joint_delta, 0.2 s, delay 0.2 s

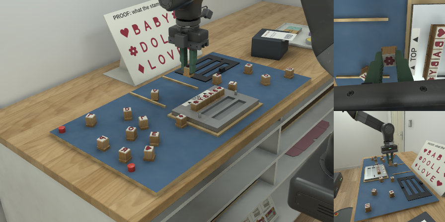R joints 0 40 80 0 60 89, 588 -66 105, 1 0 -100, -100 -2 -1, 19. Torso joints 459. Camera -111 864 604, 57 -67 -48, -77 -63 -4

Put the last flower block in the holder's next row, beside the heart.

R522404690501410509481
